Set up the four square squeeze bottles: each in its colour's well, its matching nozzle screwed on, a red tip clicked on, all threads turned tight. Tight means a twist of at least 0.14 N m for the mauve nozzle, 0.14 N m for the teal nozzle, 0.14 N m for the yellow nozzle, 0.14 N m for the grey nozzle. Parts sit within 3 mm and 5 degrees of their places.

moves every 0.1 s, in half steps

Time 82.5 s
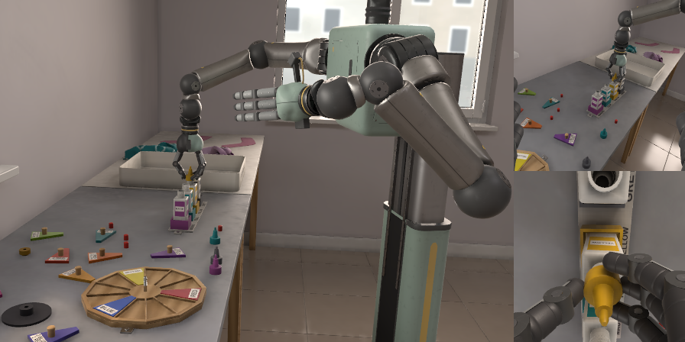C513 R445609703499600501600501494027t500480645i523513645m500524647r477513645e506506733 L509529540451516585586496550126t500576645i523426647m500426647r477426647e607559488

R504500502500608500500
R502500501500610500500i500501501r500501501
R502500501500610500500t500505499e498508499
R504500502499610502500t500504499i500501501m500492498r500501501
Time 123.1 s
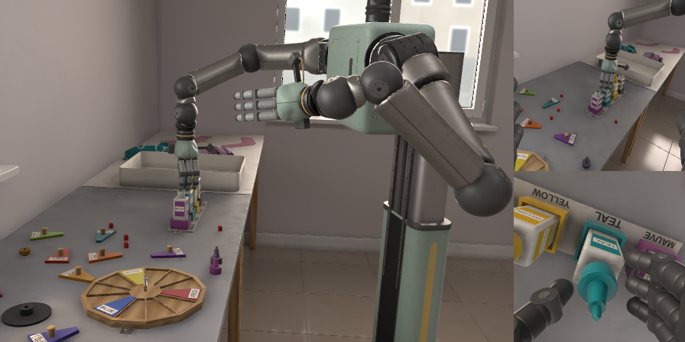C513 R444610681499600501546501411043t500469645i523531647m500530647r477530647e497508724 L509529540451516585586496550126t500576645i523426647m500426647r477426647e608559488

R504498502500396500500
R504498502500394500500
R504500502500402500500
R502498501500440500500
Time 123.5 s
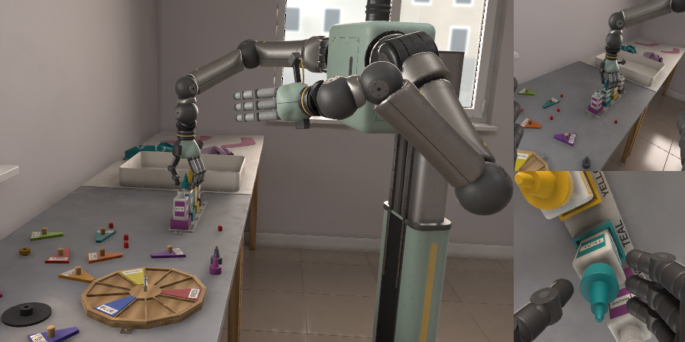C513 R445610682499600501594501465043t500469645i523530647m500530647r477530647e496505723 L509529540451516585586496551126t500576645i523426647m500426647r477426647e608558488

hold
R501498498500498500500
hold
Rt500508500i500491500m500492500r500491500
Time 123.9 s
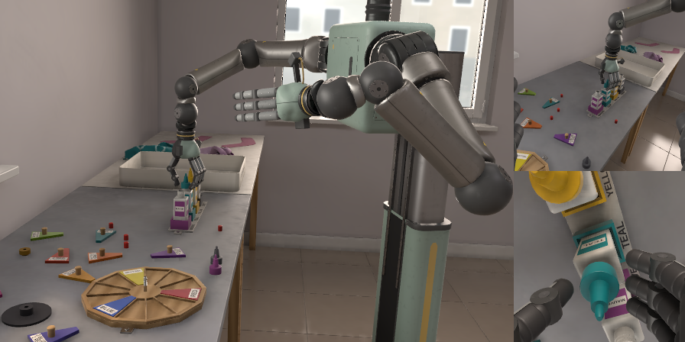C513 R444610681499600501595501469043t500469645i523530647m500530647r477530647e496505723 L509529540451516585586496550126t500576645i523426647m500426647r477426647e608558488

Ri500484500m500488502r500485500
Ri500484499m500488501r500485499
Ri500484498m500486500r500484498
Rt500503499i500486497m500484498r500486497
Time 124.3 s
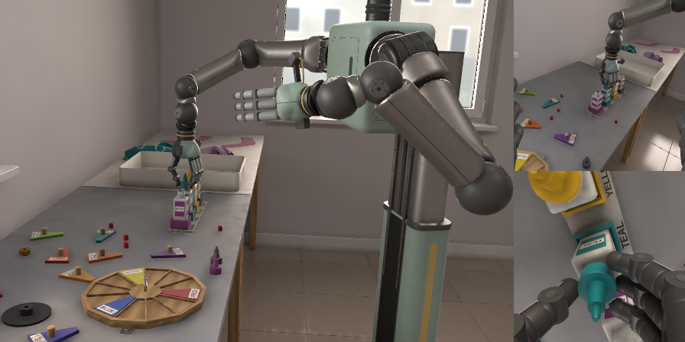C513 R445610681499600501595501469028t500474646i523512646m500520649r477512646e496505723 L509529540451516585586496550126t500576645i523426647m500426647r477426647e608558488

Rt500506499m500483497
Rt500509498m500483496
R501500503t500513497
Rt500516496
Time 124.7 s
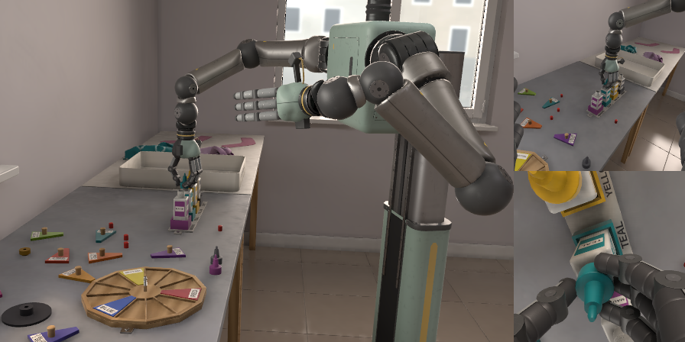C513 R445610681499600501595501469026t500474646i523505645m500518650r477505644e496505723 L509529540451516585586496550126t500576645i523426647m500426647r477426647e608558488

Rt500519494i500497499
hold
hold
hold
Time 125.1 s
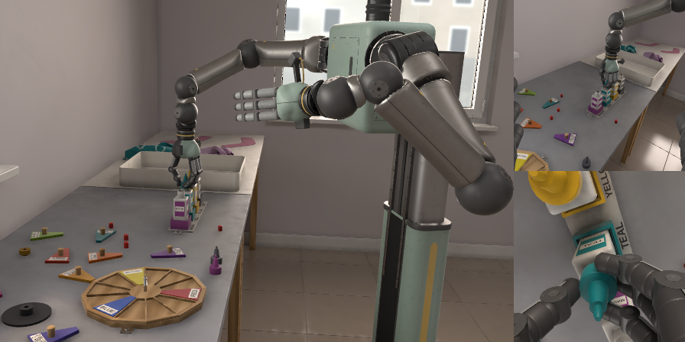C513 R445610681500600501595501469026t500477645i523506645m500520651r477505644e496505723 L509529540451516585586496550126t500576645i523426647m500426647r477426647e608558488

R500500500499522502500
R500500500499548502500
R502500501502570501500t500500499i500498499
R500500500502584501500i500497499
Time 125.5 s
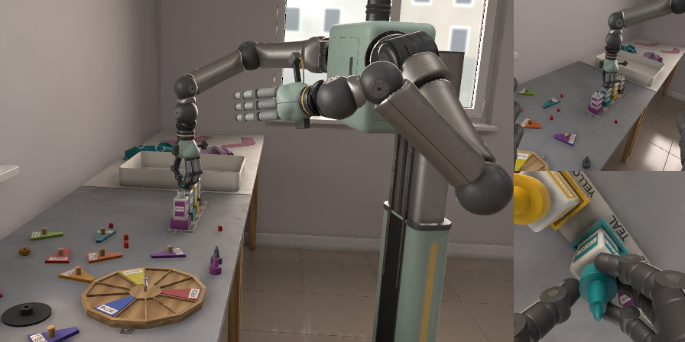C513 R445610681500600501580501440026t500476645i523505645m500520651r477505644e496506723 L509529540451516585586496550126t500576645i523426647m500426647r477426647e608558488

R500500500499588502500t500501498i500496498e496504498
R502500501500590500500t500506497
R502500501502592501500t500512496
R502502501502592501500t500518495i500501500
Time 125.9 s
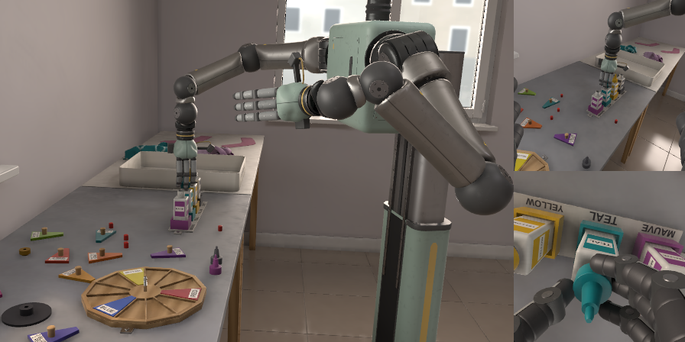C513 R444610681499600501524501403027t500472645i523502643m500516650r477505644e497508723 L509529540451516585586496551126t500576645i523426647m500426647r477426647e608558488

R501500503500590500500
R501500503500590500500
R501500503502588501500
R502498501502582501500t500503500i500500501
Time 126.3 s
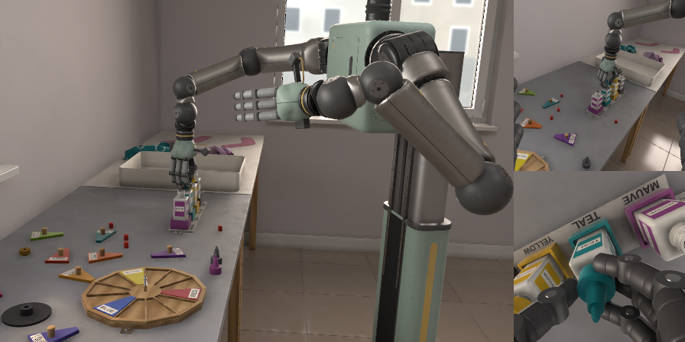C513 R444610681499600501450500413026t500475645i523505644m500519650r477505644e497511724 L509529540451516585586496550126t500576645i523426647m500426647r477426647e608558488

R502500501500570500500t500505500e500502500
R501500503500560500500t500507500
R502498501500552500500t500512498
R502500501500546500500t500516496
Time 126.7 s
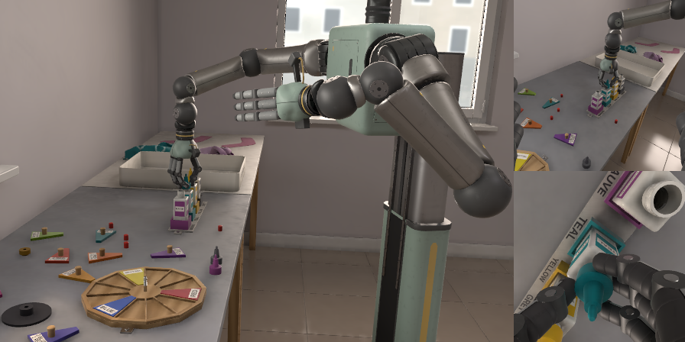C513 R444610681499600501418500443026t500473646i523504645m500517650r477505644e498512724 L509529540451516585586496550126t500576645i523426647m500426647r477426647e607559488

R502500501500534500500t500519494
R502498501500500500500
Rt500503498i500500499
Rt500504497i500498498
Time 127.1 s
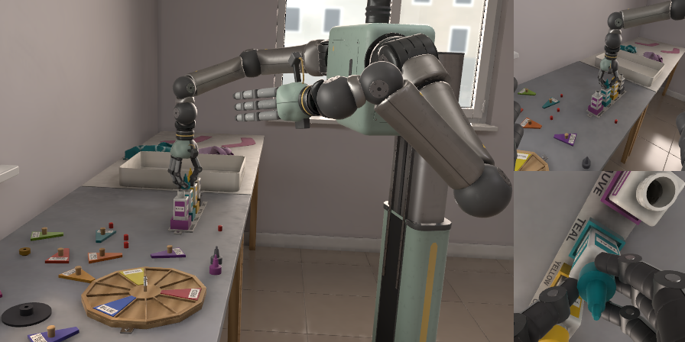C513 R444610682499600501416500446026t500474646i523505645m500518650r477505644e498513724 L509529540451516585586496550126t500576645i523426647m500426647r477426647e608559488

Rt500506496i500497497
Rt500510495i500497497
Rt500514495i500497498m500486495
Rt500506498i500499500m500493498
Rt500499501i500500501m500499500
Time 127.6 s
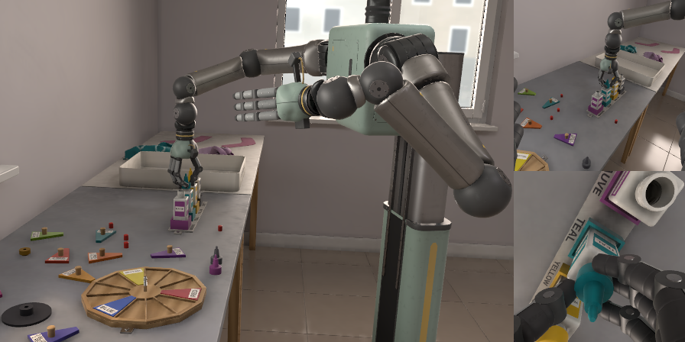C513 R444610682499600501416500446026t500473644i523504643m500517650r477505644e498513725 L509529540451516585586496550126t500576645i523426647m500426647r477426647e608559488

Ri500501501m500501500r500501500
Rt500498501i500501500
Rt500499500i500502500r500502500
Rt500498500i500503500m500501499r500503500
Rt500494500i500508501m500505499r500507501
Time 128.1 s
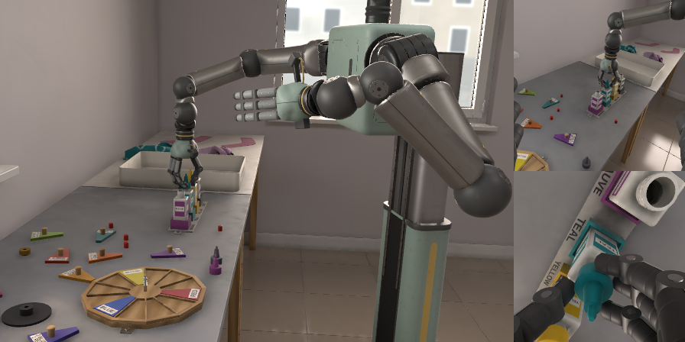C513 R444610682499600501416500446031t500470646i523506644m500519650r477506644e498513724 L509529540451516585586496550126t500576645i523426647m500426647r477426647e608559488

Rt500492500i500516502m500508498r500515502
Rt500492499i500520502m500510497r500520502
Rt500495500i500517502m500509498r500517502
Rt500498500m500505499r500511501
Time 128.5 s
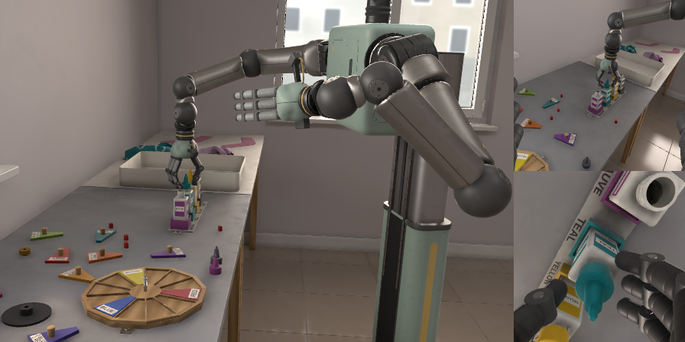C513 R444610682500600501416500446047t500463645i523524646m500528647r477524646e498513724 L509529540451516585586496550126t500576645i523426647m500426647r477426647e608559488

Rt500501499m500502499
Rt500502499
R503498499500498500500t500503500
Rt500503500i500501500
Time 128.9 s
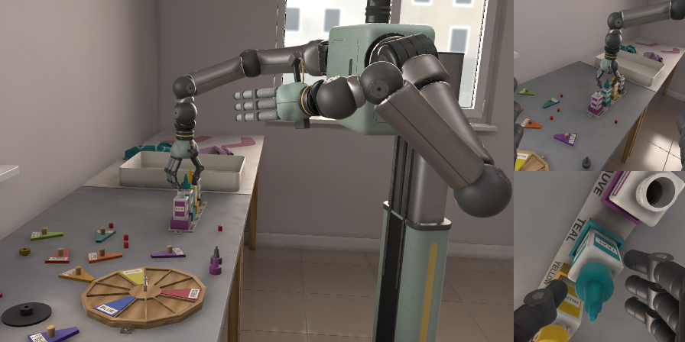C513 R444610681500600501416500445048t500464645i523529647m500530646r477529647e498513724 L509529540451516585586496550126t500576645i523426647m500426647r477426647e608559488

R502498501500498500500t500503500
R502498501500496500500t500503500
R504498502500486500500t500503500
R504498502500470500500
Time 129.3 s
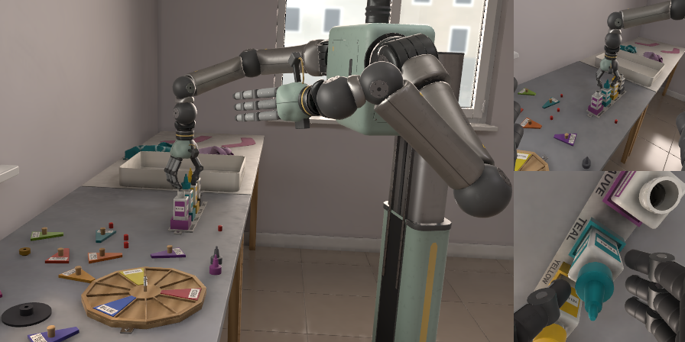C513 R444610682500600501419500441045t500467645i523529647m500530646r477529647e498512724 L509529540451516585586496550126t500576645i523426647m500426647r477426647e608559488

R509498500500460500500
R517498498500456500500
R516498500500468500500
R509498500500486500500
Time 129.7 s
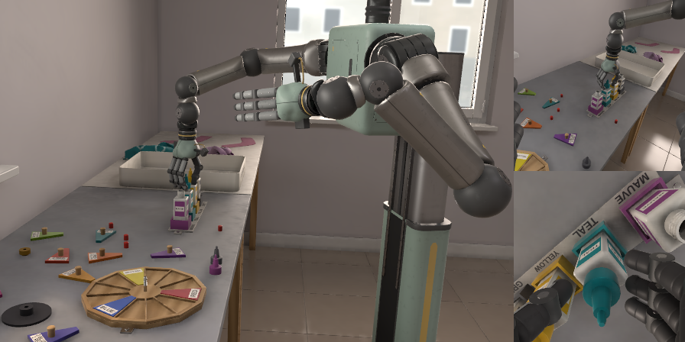C513 R446610681500600501439500421044t500468645i523529647m500530646r477529647e499512725 L509529540451516585586496550126t500576645i523426647m500426647r477426647e608559488

hold
L502498501
Rr500499500
Rt500504500i500496500m500497500r500496500
Rt500507500i500493500m500493500r500493500
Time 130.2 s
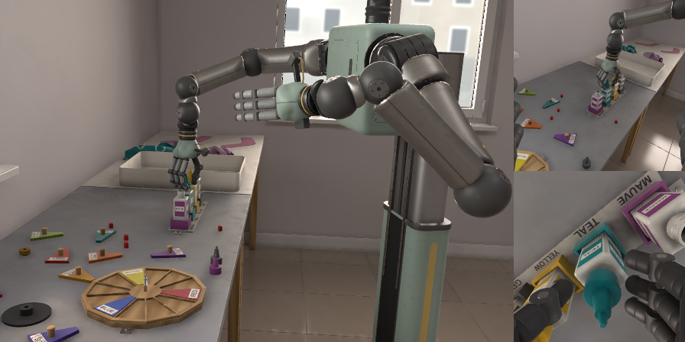C513 R446610681500600501440501420043t500469645i523529647m500529646r477528647e499512725 L509529541451516585586496550126t500576645i523426647m500426647r477426647e607559488

Rt500510500i500490500m500490500r500490500
R502498501499502502500t500512500i500488500m500489500r500489500
Rt500512500i500488500m500488500r500489500
Rt500502500i500495500m500500501r500495500
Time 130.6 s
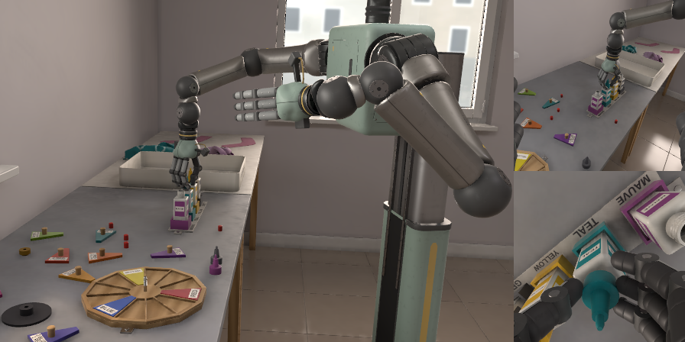C513 R446610681499600501440500420025t500478645i523517647m500521647r477517647e499512726 L509529541451516585586496550126t500576645i523426647m500426647r477426647e607559488

Rt500498500i500495500m500501500r500499500
R502500501t500518493i500493497m500489496r500491497
Rt500533483i500485493m500480492r500483493
Rt500534482i500486493m500479492r500482492
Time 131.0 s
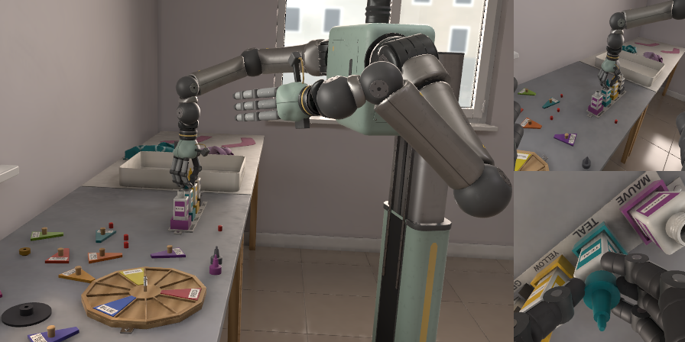C513 R446610681499600501440500420023t500481645i523508644m500521647r477516647e499512726 L509529541451516585586496550126t500576645i523426647m500426647r477426647e607559488

Rt500531483m500478492
Rt500532481i500495498m500475490r500478490
R502498501500506500500t500535478i500496498m500472488r500475488
R502498501501514498500
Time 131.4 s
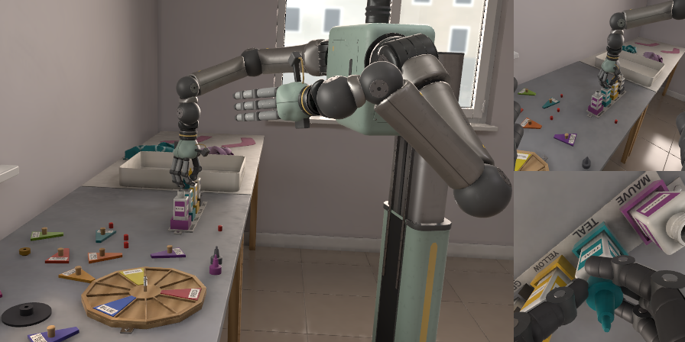C513 R446610681499600500439500421022t500483644i523498639m500522647r477517647e499512726 L509529541451516585586496550126t500576645i523426647m500426647r477426647e607559488

R500498500501520498500
R501498498500522500500t500534479m500471488
R501498498500524500500
R501498498500524500500
